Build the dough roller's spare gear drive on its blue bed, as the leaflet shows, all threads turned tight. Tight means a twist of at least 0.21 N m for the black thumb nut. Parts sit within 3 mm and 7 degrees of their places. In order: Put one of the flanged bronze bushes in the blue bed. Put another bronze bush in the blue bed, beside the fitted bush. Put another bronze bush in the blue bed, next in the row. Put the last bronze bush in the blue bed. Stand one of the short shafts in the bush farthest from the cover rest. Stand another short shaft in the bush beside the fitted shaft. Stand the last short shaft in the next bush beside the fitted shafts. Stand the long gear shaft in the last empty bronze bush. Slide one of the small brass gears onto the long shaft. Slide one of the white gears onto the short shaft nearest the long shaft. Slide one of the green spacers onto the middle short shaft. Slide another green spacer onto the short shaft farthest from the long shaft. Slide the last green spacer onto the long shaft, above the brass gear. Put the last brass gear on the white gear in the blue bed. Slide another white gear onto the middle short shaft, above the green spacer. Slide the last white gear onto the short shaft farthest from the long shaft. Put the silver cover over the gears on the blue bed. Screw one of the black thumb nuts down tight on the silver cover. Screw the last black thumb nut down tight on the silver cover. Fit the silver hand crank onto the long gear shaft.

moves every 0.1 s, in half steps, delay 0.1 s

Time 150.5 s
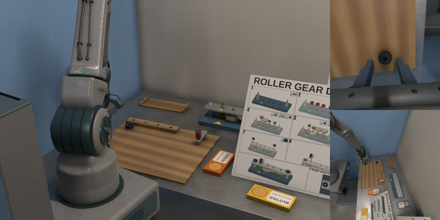C527 R442682564501600500450500413044e456544528

hold
R503514500
R503528500
R502534499
R502528499
R500518497
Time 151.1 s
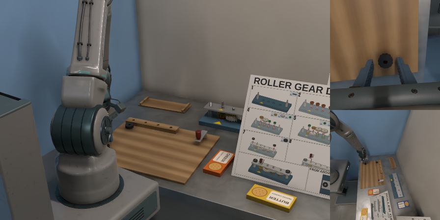C527 R442687564500600500450500413044e455548533

R500506500
hold
R500498500500502500473
hold
hold
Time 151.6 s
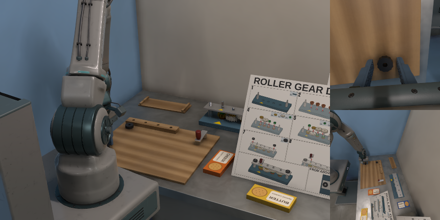C527 R442689564500600500449500414028e455548534

hold
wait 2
R500480500
R506458501
R530444504500496500500
R556448507500490500500
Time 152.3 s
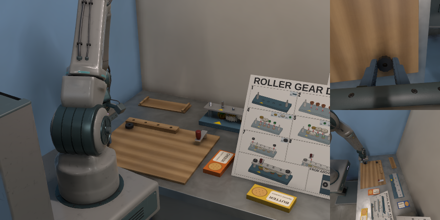C527 R443683564501600500450501414028e458544528

R578462513498486501500
R591476514498486501500
R598486514500486500500
R601490514501484502500
R605492516500482500500
